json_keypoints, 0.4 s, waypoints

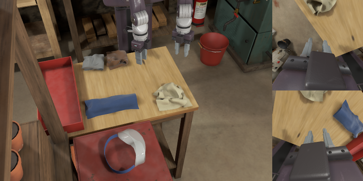R 474 -108 958, 9 0 -100, 71 -70 7, 36. L 481 98 959, 11 0 -99, -71 -70 -7, 37. Base. Camera 1491 -367 1874, -66 15 -74, 24 97 -3
{"right": {"points": [462.5, -108.1, 1077.0, 453.8, -88.5, 955.6, 494.0, -127.6, 959.4]}, "left": {"points": [468.3, 98.5, 1078.1, 460.8, 78.0, 956.7, 501.3, 118.1, 960.9]}, "base": [0.0, 0.0, 0.000]}

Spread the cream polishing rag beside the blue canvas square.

{"right": {"points": [502.3, -99.3, 1047.0, 484.6, -90.8, 925.3, 537.9, -108.2, 929.4]}, "left": {"points": [495.8, 90.4, 1048.9, 480.6, 74.3, 927.2, 531.2, 106.5, 931.5]}, "base": [-0.1, 0.1, 0.000]}
